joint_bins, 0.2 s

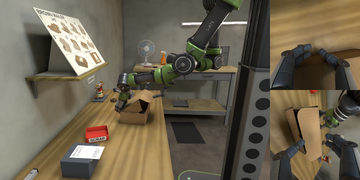R joints -45 -10 112 -8 -93 45, 436 3 185, 78 0 -62, 62 -1 78, 55, tips 0 -37 146, 12 36 147, -12 35 147. L joints -11 22 54 46 -65 66, 632 36 61, 34 -8 -94, -21 -98 0, 20, tips 0 19 146, 12 -18 147, -12 -18 146. Torso joints 780. Base. Camera 287 1017 498, 23 -93 -28, -97 -24 -1

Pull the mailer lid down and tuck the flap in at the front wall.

148 140 122 148 115 106 112 128 128 128 128 128 128 128 128 128 128 128 128 128 127 127 41 128 128 128 128 128 128 128 128 128 128 128 128 128
